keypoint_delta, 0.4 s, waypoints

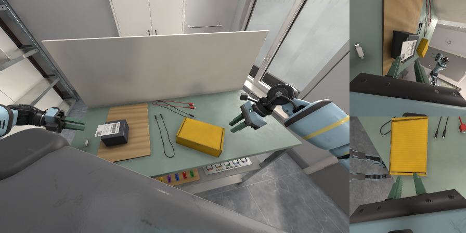R 269 416 343, -47 88 6, 14 0 99, 30. L -454 439 369, 85 50 16, 49 -87 8, 36. Base. Camera 1424, 0 71 70, 100 0 0

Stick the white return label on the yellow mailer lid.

R500500500 L500511499500500503500500501 B500500500
